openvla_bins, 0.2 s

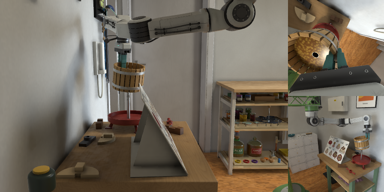R -118 -163 1421, -5 96 26, -54 -25 80, 14. Base. Camera 410, -1 -99 -17

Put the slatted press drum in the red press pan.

125 133 133 119 129 121 0 128 128 128
